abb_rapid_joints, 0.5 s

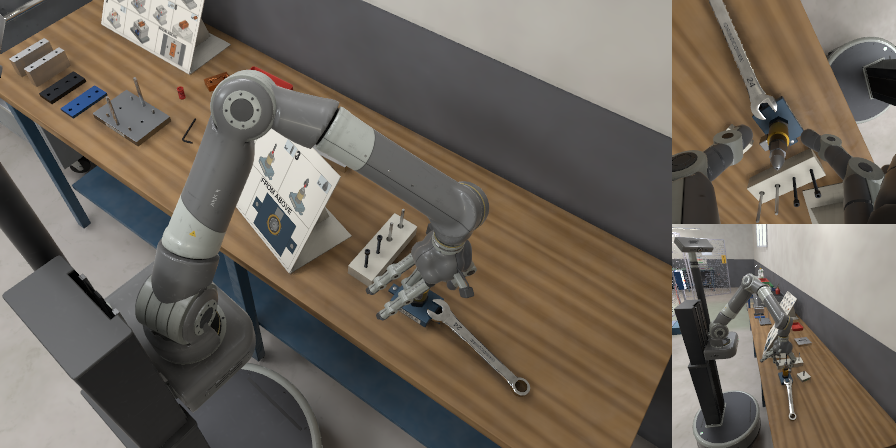R joints -16 37 -69 106 16 77 120, 468 -294 164, -1 1 -100, -88 48 2, 56, tips 0 -49 176, 30 124 157, 0 30 178, -30 124 157. Torso joints 755. Base. Camera -120 -545 1237, 43 39 -81, 68 -73 1
MoveAbsJ [-15.9,36.9,-68.8,106.1,16.3,77.3,120.0], vmax, fine, tool0;
g_MoveTo 56.3;
Set_thumb [0.0,-49.3,175.8];
Set_index [30.3,124.4,156.9];
Set_middle [0.0,30.3,177.9];
Set_ring [-30.3,124.4,156.9];
Set_torso [755.0];
Set_base [0.0,0.0,0.0];

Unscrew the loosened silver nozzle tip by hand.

MoveAbsJ [-23.8,37.8,-72.9,105.5,16.9,79.8,130.6], vmax, fine, tool0;
g_MoveTo 35.6;
Set_thumb [0.0,-37.2,174.9];
Set_index [30.3,124.7,156.7];
Set_middle [0.0,22.8,176.9];
Set_ring [-30.3,124.4,157.9];
Set_base [-0.1,0.0,0.0];
